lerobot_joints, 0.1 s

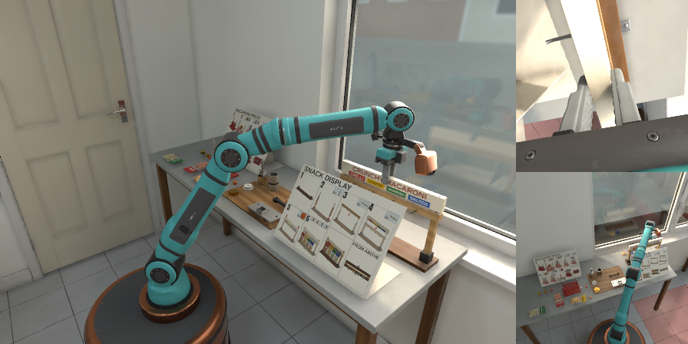R joints 23 27 54 0 98 48, 843 -330 249, 0 0 -100, 95 32 0, 19. Base. Camera 98 -1203 779, 27 87 -42, 95 -31 -2
{"j1.pos": 22.8, "j2.pos": 26.9, "j3.pos": 54.3, "j4.pos": 0.0, "j5.pos": 98.5, "j6.pos": 48.2, "grip.pos": 18, "forward.pos": 0.0, "left.pos": 0.0, "turn_left.pos": 0.0}

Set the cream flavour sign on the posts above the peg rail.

{"j1.pos": 22.8, "j2.pos": 26.5, "j3.pos": 55.8, "j4.pos": 0.0, "j5.pos": 97.3, "j6.pos": 48.3, "grip.pos": 0, "forward.pos": 0.0, "left.pos": 0.0, "turn_left.pos": 0.0}
